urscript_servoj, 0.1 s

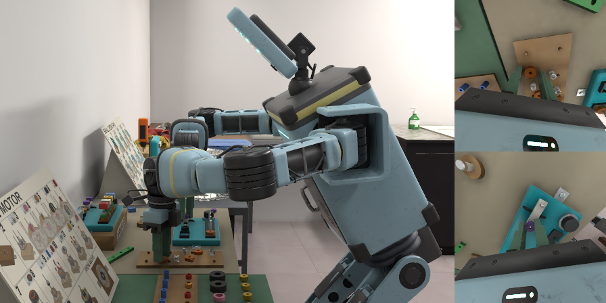R joints 116 23 -94 108 84 -86 136, 445 -50 848, 1 0 -100, -77 -63 -1, 18. L joints 114 46 -95 105 84 -83 37, 502 229 828, 0 1 -100, -38 -92 -1, 35. Torso joints 373. Base. Camera 446 1525 1297, -8 -98 -16, -100 7 2
servoj([2.0237, 0.3979, -1.6442, 1.8829, 1.4740, -1.4943, 2.3756]) # right
rq_move(213) # right
servoj([1.9921, 0.8113, -1.6519, 1.8330, 1.4654, -1.4508, 0.6385]) # left
rq_move(174) # left
set_torso([0.373])
set_base([0.000, 0.000, 0.0000])

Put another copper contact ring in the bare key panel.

servoj([2.0232, 0.3975, -1.6441, 1.8815, 1.4742, -1.4944, 2.3830]) # right
rq_move(190) # right
servoj([1.9797, 0.8079, -1.6548, 1.8261, 1.4542, -1.4404, 0.6368]) # left
rq_move(227) # left
